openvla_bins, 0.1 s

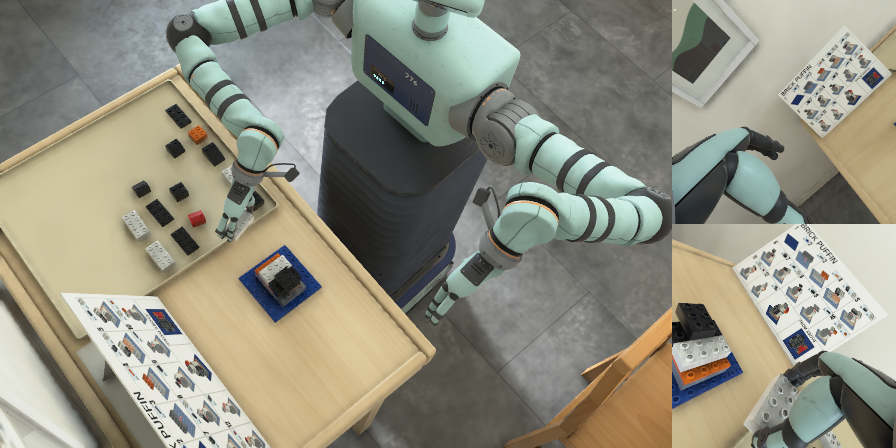R -200 -3 1513, -7 45 89, -55 73 -41, 59, tips 13 6 105, 17 79 107, 3 77 105. L 185 114 1158, -7 45 89, 72 -60 36, 81, tips 13 10 103, 18 -89 104, 3 -90 105. Base. Camera 2324, 7 -45 -89

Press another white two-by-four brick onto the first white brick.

141 139 122 126 135 139 140 128 128 128 128 128 128 128 128 128 128 128 128 128 128 128 255 128 128 128 128 128 128 128 128 128 128 128 128
